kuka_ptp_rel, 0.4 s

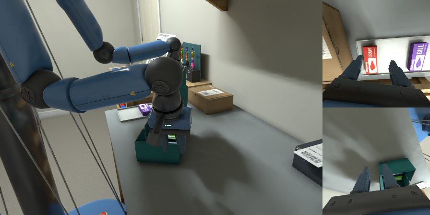R joints 20 7 97 21 -105 -90, 470 -279 133, 8 34 -94, -97 25 0, 34. L joints 10 16 82 1 -98 81, 527 291 103, 0 -1 -100, -100 -2 0, 70. Torso joints 816. Base. Camera 436 -778 449, 1 93 -38, 100 -4 -6

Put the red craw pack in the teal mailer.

R: PTP_REL {A1 0.16, A2 -0.05, A3 0.07, A4 0.06, A5 -0.04, A6 -0.14}
L: PTP_REL {A1 3.32, A2 2.65, A3 -4.07, A4 -0.26, A5 1.39, A6 7.43}
